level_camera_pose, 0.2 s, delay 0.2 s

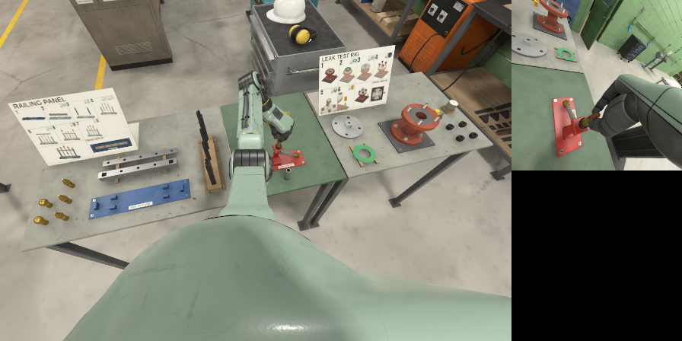R 101 734 607, 0 100 0, 88 0 -47, 2, tips 19 41 149, 21 70 151, 8 54 76, -14 52 67. Base. Camera 1791, 0 86 52, 100 0 0
R525684402500600500588500453002t500500500i500500500m500500500r500500500 B500500500

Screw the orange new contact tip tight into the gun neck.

R525684402500600500600500493011t500494499i499505499m500500506r500498507
